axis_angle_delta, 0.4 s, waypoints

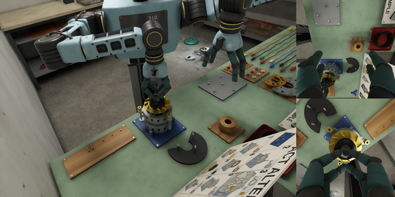R 367 6 166, 0 0 -100, -20 -98 1, 16, tips 19 -16 129, 19 17 130, -19 5 125, -19 -4 126. L 379 238 240, 0 0 -100, 87 49 0, 109, tips 19 63 132, 19 -62 132, -19 -63 131, -19 62 131. Base. Camera 917 -51 611, -76 3 -65, 11 99 -9

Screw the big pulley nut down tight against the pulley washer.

right position: 0.4 1.0 0.1; rotation: 0.01 -0.01 -1.00 34.1; gripper: 0.2; thumb: 0.0 3.5 -2.3; index: 0.0 -5.0 -4.5; middle: 0.0 -3.6 -3.4; ring: 0.0 3.7 -3.5
left position: 0.0 0.0 0.0; gripper: 10.9; index: 0.0 0.0 0.0; middle: 0.0 -0.1 0.0; ring: 0.0 0.1 0.0
base: 0.0 0.0 0.0
